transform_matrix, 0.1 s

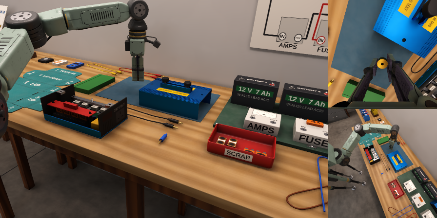R 802 -42 882, 0 0 -100, -88 -47 0, 23. Base. Camera 9 -541 1209, 80 39 -45, 45 -89 3
matrix: 0.468 -0.883 0.002 0.802 -0.883 -0.468 0.002 -0.042 -0.001 -0.003 -1.000 0.882; gripper: 0.023
base: 0.000 0.000 0.000

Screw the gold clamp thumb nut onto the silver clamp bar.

matrix: 0.803 -0.596 -0.001 0.776 -0.596 -0.803 -0.002 -0.038 0.000 0.002 -1.000 0.895; gripper: 0.000
